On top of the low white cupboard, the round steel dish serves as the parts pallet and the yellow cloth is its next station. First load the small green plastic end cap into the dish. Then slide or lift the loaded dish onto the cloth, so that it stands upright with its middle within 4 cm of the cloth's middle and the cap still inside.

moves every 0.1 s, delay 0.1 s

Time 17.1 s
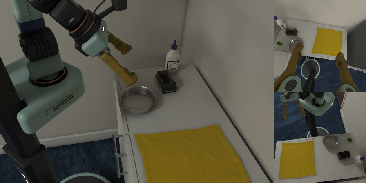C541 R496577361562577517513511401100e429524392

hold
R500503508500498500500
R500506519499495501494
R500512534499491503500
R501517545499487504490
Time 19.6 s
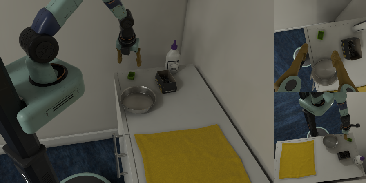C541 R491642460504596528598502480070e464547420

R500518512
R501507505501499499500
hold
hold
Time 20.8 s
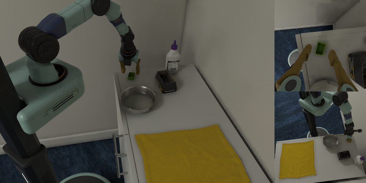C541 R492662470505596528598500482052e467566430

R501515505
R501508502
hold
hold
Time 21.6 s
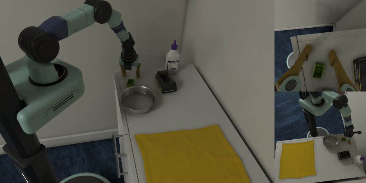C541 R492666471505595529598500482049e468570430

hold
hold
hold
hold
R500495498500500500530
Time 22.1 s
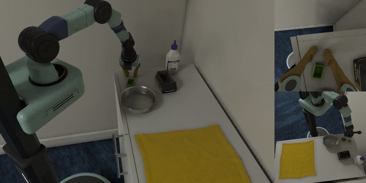C541 R492666471505596529598500482022e468570430

R500489494
R499484487
R498484480
R498489474499500500500
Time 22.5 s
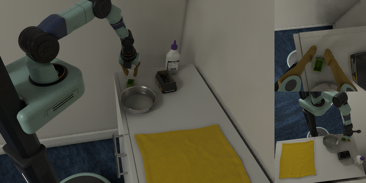C541 R492660466505595530598500482044e468563428

R498497472498500500500
R499509477
R499517484
R499518492
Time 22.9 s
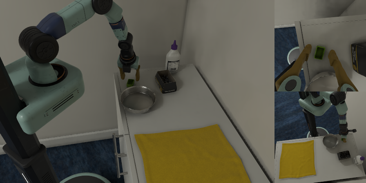C541 R492664457505596528598500482052e470562425

R500513498499500500500
R500507500
hold
hold
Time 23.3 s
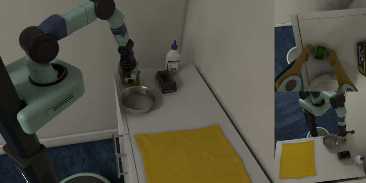C541 R492666457505596528598500482052e471565425

R500500500500500500470
hold
hold
hold
hold
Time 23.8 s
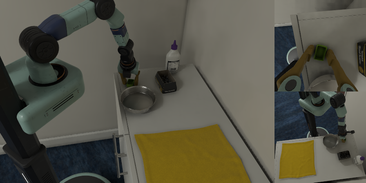C541 R492666457505596528598500482029e471565425

hold
hold
R500500500500500500492
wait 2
R500488499
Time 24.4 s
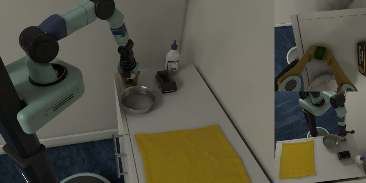C541 R492666457505596528598500482029e471565425

R501477496501502500500
R504468485501505499500
R507466473501509499500
R510474460500511500500
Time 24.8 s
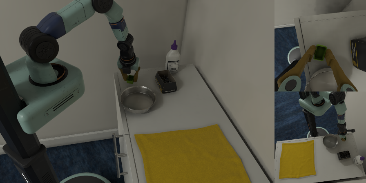C541 R494654451508595529597499475029e469553420

R511486451499511501500
R511495448498511502500
R511501451498510501500
R509504460498507500500
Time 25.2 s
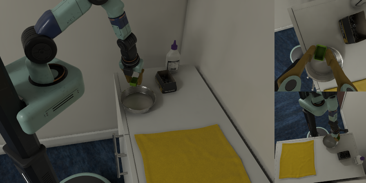C541 R499650431511596527592501461029e473547407

R506505471498504500500
R502504485
R500502495
hold
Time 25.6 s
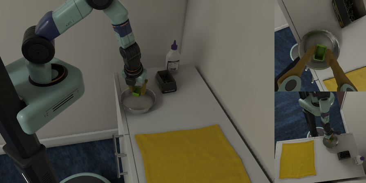C541 R500651423512596526591500458029e474548403

hold
R500506500
R501513500
R501520500
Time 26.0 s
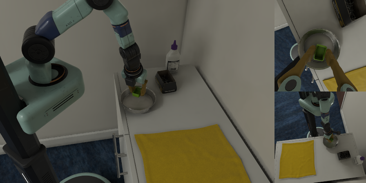C541 R500653423512596525591500458029e476550403

R500523499
R500520499
R501513500500500500514
R500506500
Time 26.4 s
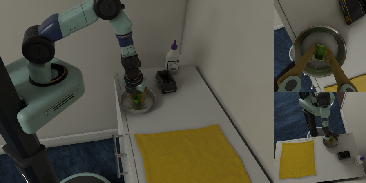C541 R500662423512596525591500458029e479557404

hold
hold
hold
hold
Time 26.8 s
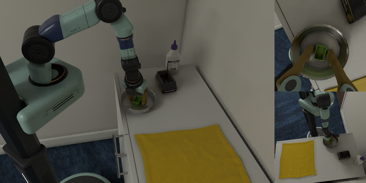C541 R500663423511596525591500458043e479557404

R499490500498500499500
R498480501496500497500
R492475503491499496500
R485476504486499496487
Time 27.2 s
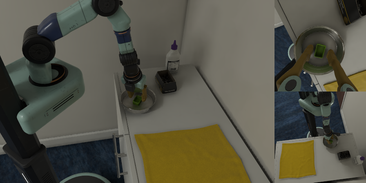C541 R499656424515597519591494458043e475550407

R483484504487499497500
R486493504491499497500
R489498503493499497500
R490498503494500496500e489497513
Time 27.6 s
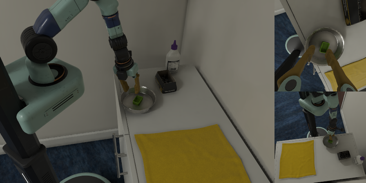C541 R494651426520598504591483461030e467545414

R487498503493500497500
R482498506491499495500
R476501508489499492500
R477501508491498492500
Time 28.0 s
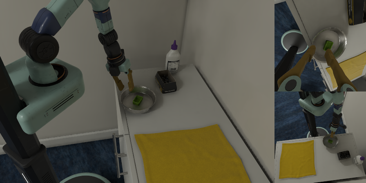C541 R485650428530595490588468466030e460545422

R481502506495499495500
R489502503498500498500
hold
hold
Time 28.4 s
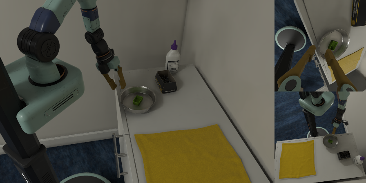C541 R481651430534593487587464467030e455546428

hold
R502507499
R504514498
R506521497
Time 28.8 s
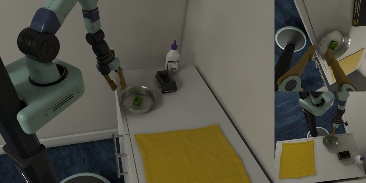C541 R482654429533593487588464468030e457549428

R508525497
R508522497
R506516498
R503508499
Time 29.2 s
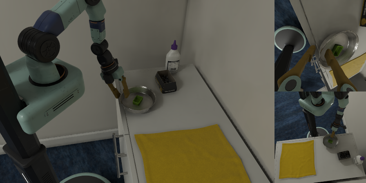C541 R485663428533593487588465467030e461557431

hold
hold
R500500500500500500470
hold
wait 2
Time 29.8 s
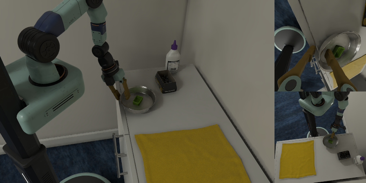C541 R485664428533593487588464467029e462558431

hold
hold
hold
hold
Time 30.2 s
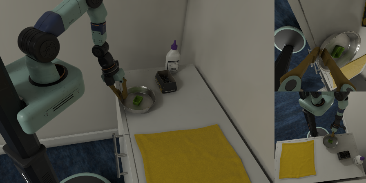C541 R485664428533593487588464467004e462558431

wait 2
R500493500498500495500
R500485499496500490500
R502478497496499487500
R505476492496499488500
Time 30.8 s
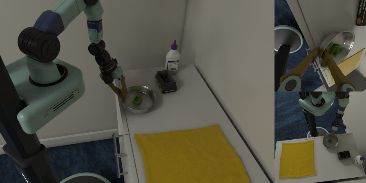C541 R485659427543589484583454469005e457555433

R513481478497501492500
R521489465498502496500
R526495459
R526498457499502499500
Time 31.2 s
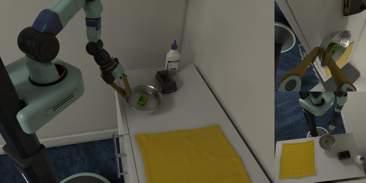C541 R493653415549585482580448470005e464552425

R525499457498503498500
R525499458
R525499458499502498500
R526499458499502499500
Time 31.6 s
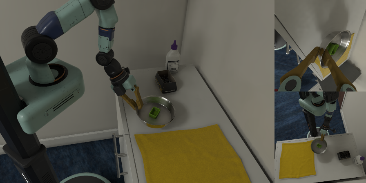C541 R504653398549585481579447468005e475552409

R526499457499503498500
R526499457
R525499458498502498500
R526498458498502499500
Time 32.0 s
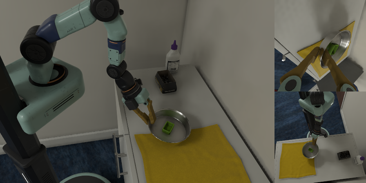C541 R516653378549585479577447466005e479553392

R526499458499502498500
R526500458499502498500
R524501460
R522502464498502498500
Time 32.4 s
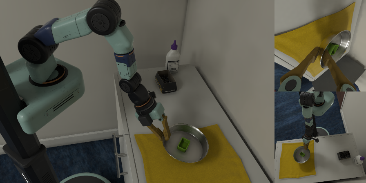C541 R527654361549584478576446464005e480556380

R517502472
R512501481
R506500490499500499500
hold
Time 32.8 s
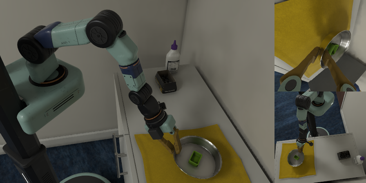C541 R531655354549584476576445464005e480560375

hold
hold
R500503500
R500508500
R500513500
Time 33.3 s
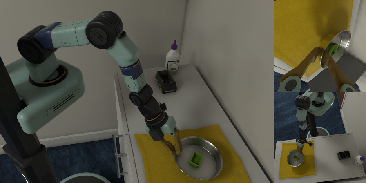C541 R531657354549584476576445464005e481562375

R500514500
R500512501
R500508500500500499518
R500504500
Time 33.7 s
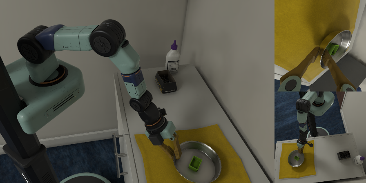C541 R531662354550584476575445464004e482567374

hold
hold
hold
hold
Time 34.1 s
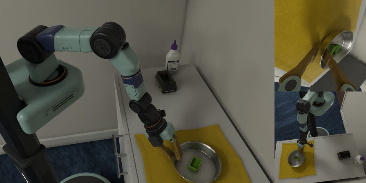C541 R532663354550583476575445464024e482567374

hold
hold
R496492502
R492483504500500500536
R488472506
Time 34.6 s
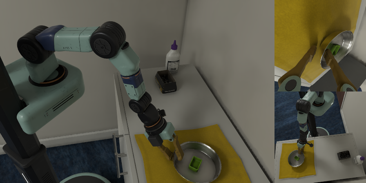C541 R530659355550583476575445464024e481563375

R486464507
R486461507500500501500
R487463506
R490470505
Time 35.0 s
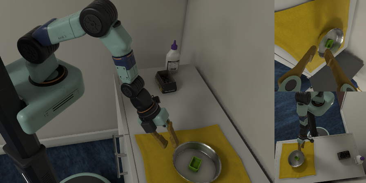C541 R525645357550583476575445464041e474548378

R494478504500500500500
R497489502
R499497500
hold
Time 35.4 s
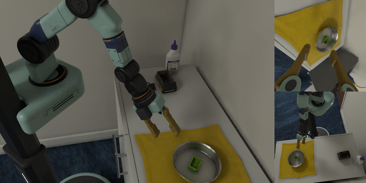C541 R522638358550583476575445464060e471543379

hold
hold
R500499500
hold
hold
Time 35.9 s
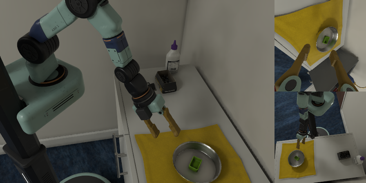C541 R522638358550583476575445464060e471543379

hold
hold
hold
hold
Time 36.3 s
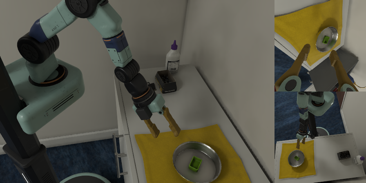C541 R522638358550583476575445464060e471543379

hold
hold
hold
hold
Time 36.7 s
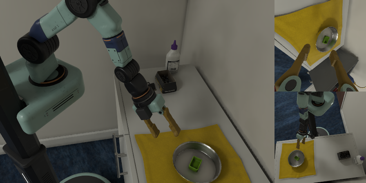C541 R522638358550583476575445464060e471543379

done
